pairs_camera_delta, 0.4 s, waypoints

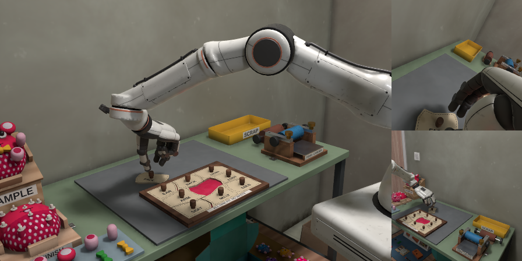R -135 103 1303, -8 85 51, 63 -36 69, 30, tips 21 40 177, 34 92 178, 9 92 177, -14 57 94, -30 55 85. Camera 1416, -4 -94 -34

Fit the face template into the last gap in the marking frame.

position x=-13 y=+0 z=+20 rotation rx=-0.1 ry=+5.2 rz=+1.6 grip=-1 thumb thumb_x=+0 thumb_y=-1 thumb_z=+0 index index_x=+0 index_y=+0 index_z=+0 middle middle_x=+0 middle_y=+0 middle_z=+0 ring ring_x=+0 ring_y=+0 ring_z=+0 little little_x=+0 little_y=+0 little_z=+0
